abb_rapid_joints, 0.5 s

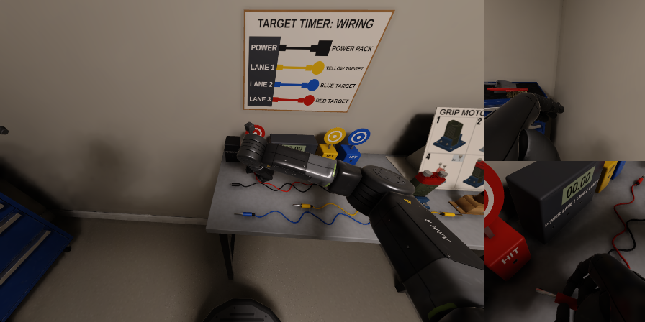R joints 79 18 -79 91 -133 101 -27, 557 -47 36, 33 38 -87, 24 -92 -31, 2, tips 17 35 106, 18 59 107, 6 44 64, -10 43 57, -22 42 51. L joints 66 103 -23 138 49 -96 118, 362 482 377, 78 16 -60, -9 -93 -36, 96, tips 15 12 123, 21 -106 124, 4 -106 125, -13 -107 122, -28 -104 102. Torso joints 257. Base. Head 0 38. Camera 113 2 503, 74 0 -67, 0 -100 0
T_ROB_R: MoveAbsJ [78.9,18.2,-79.2,91.3,-132.6,101.3,-26.5], vmax, fine, tool0;
T_ROB_R: g_MoveTo 1.6;
T_ROB_R: Set_thumb [17.4,35.2,106.1];
T_ROB_R: Set_index [18.3,59.2,106.7];
T_ROB_R: Set_middle [6.2,44.5,63.7];
T_ROB_R: Set_ring [-10.0,43.3,56.6];
T_ROB_R: Set_little [-21.8,41.8,51.1];
T_ROB_L: MoveAbsJ [66.4,102.5,-23.4,138.1,48.9,-96.0,117.9], vmax, fine, tool0;
T_ROB_L: g_MoveTo 96.0;
T_ROB_L: Set_thumb [15.0,12.0,123.1];
T_ROB_L: Set_index [21.1,-105.6,124.2];
T_ROB_L: Set_middle [4.0,-106.2,125.3];
T_ROB_L: Set_ring [-12.6,-106.9,121.5];
T_ROB_L: Set_little [-28.2,-104.4,102.2];
Set_torso [257.0];
Set_base [0.0,0.0,0.0];
Set_head [0.0,38.0];

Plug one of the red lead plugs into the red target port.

T_ROB_R: MoveAbsJ [78.7,17.4,-78.6,89.5,-132.2,102.1,-24.7], vmax, fine, tool0;
T_ROB_R: g_MoveTo 0.0;
T_ROB_R: Set_thumb [17.9,38.4,104.8];
T_ROB_R: Set_index [18.6,56.1,105.0];
T_ROB_R: Set_middle [6.2,45.1,63.5];
T_ROB_R: Set_ring [-10.1,43.4,56.7];
T_ROB_R: Set_little [-21.4,41.8,51.1];
Set_base [0.0,0.1,0.0];
